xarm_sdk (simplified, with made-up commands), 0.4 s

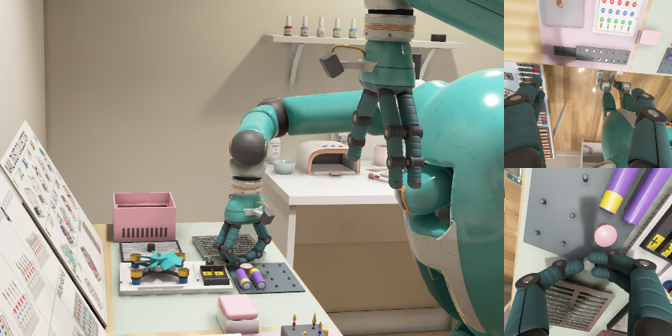R 419 -202 7, 1 -1 -100, 91 42 0, 6, tips 0 -14 129, 12 8 130, -12 12 131. L 383 302 318, 0 0 -100, 0 -100 0, 126, tips 0 75 145, 12 -74 147, -12 -74 147. Base. Camera 746 1070 481, -25 -95 -21, -97 25 4
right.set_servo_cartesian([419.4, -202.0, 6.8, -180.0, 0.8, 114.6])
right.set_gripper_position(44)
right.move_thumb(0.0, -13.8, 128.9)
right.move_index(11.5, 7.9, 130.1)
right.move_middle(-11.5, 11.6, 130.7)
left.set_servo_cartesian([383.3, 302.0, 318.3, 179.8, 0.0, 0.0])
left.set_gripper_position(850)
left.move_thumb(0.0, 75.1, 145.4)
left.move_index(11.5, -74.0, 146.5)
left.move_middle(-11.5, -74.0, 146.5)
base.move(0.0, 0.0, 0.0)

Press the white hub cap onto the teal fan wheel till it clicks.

right.set_servo_cartesian([420.4, -201.8, 11.0, -180.0, 0.8, 114.6])
right.set_gripper_position(0)
right.move_thumb(0.0, -8.3, 126.7)
right.move_index(11.5, 4.1, 127.9)
right.move_middle(-11.5, 6.1, 127.8)
base.move(0.0, -0.1, 0.0)
